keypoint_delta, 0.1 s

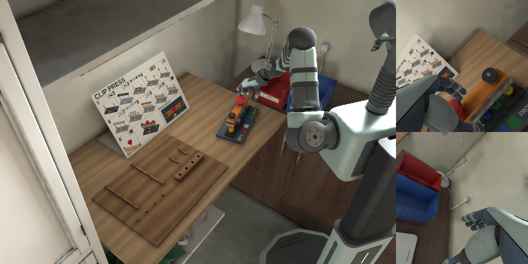R 761 774 1285, 0 100 0, -30 0 95, 81, tips 13 -10 103, 18 89 104, 3 90 105, -11 90 102. L 217 943 1229, 0 100 0, 90 0 -44, 52, tips 12 -6 104, 20 -72 105, 5 -69 105, -9 -34 56. Base. Camera 1091, 0 69 73, 100 0 0

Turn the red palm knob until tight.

R499500500 L468501482497500505504499499t500498500i500501500m500499500r500500500 B500500500
